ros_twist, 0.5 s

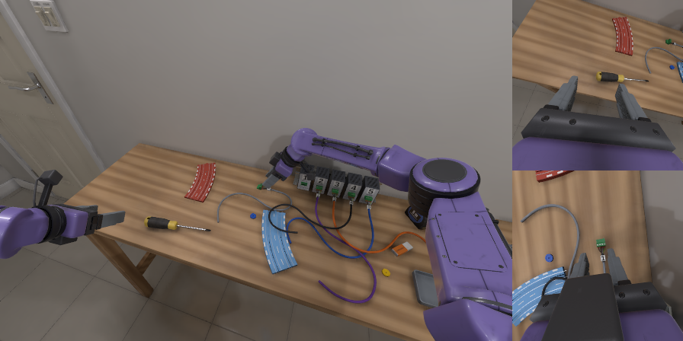R 668 -218 859, 26 43 -87, 85 -52 -1, 37. L 560 251 963, 62 -34 -71, -48 -88 0, 70. Base. Camera 131 -22 1416, 72 -20 -67, -27 -96 0

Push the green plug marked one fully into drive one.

right_twist: {linear: {x: 0.026, y: 0.016, z: -0.053}, angular: {x: 0.00, y: -0.02, z: -0.03}}
right_gripper: {position: 0.033}
left_twist: {linear: {x: 0.000, y: 0.000, z: 0.000}, angular: {x: 0.00, y: 0.00, z: 0.00}}
left_gripper: {position: 0.070}
cmd_vel: {linear: {x: 0.000, y: 0.000}, angular: {z: 0.000}}
